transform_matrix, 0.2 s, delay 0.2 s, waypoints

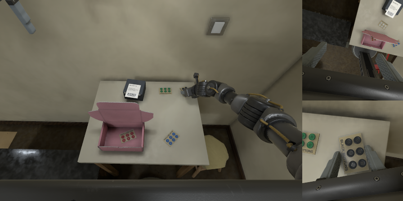R 712 -232 16, 56 21 -80, 35 -94 0, 54. L 504 384 566, 0 0 -100, 0 -100 0, 110. Base. Head 0 56. Camera 121 0 787, 56 0 -83, 0 -100 0
right matrix: 0.746 0.352 0.565 0.712 0.283 -0.936 0.211 -0.232 0.603 0.002 -0.798 0.016; gripper: 0.054
left matrix: 1.000 0.000 -0.001 0.504 0.000 -1.000 -0.001 0.384 -0.001 0.001 -1.000 0.566; gripper: 0.110
base: 0.000 0.000 0.000
head: 0.000 0.980

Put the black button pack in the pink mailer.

right matrix: 0.746 0.351 0.566 0.682 0.281 -0.936 0.210 -0.222 0.603 0.003 -0.798 0.046; gripper: 0.051
left matrix: 1.000 0.000 -0.001 0.504 0.000 -1.000 0.000 0.385 -0.001 0.000 -1.000 0.567
base: 0.001 0.000 0.000
head: 0.007 0.964
